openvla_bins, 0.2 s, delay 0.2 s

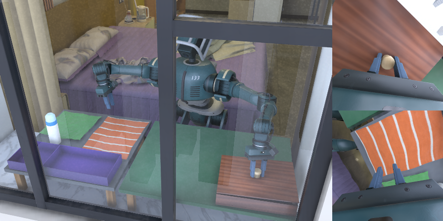R -298 -31 1841, 19 87 46, -39 49 -78, 29. L 381 265 1440, -3 96 27, -99 1 -16, 33. Base. Camera 1053, -1 -86 -51

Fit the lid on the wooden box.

128 128 128 128 128 128 67 128 132 130 128 128 128 0 128 128 128
